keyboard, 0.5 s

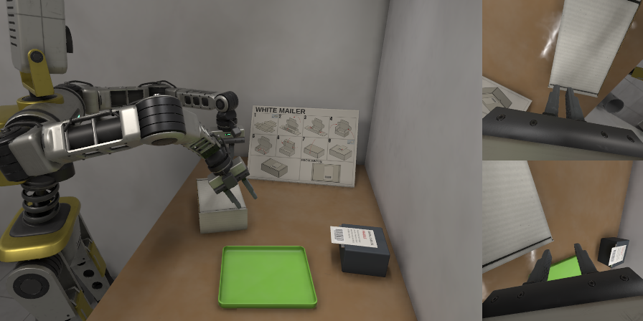R 10 523 888, 51 86 5, 85 -51 12, 45. L -49 489 1088, 0 100 0, -99 0 -16, 13. Base. Camera 641, 0 41 91, 100 1 0

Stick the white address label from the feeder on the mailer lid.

R> d120 f11 s79 i4 e2 l33 x15 L> d6 r1 s8
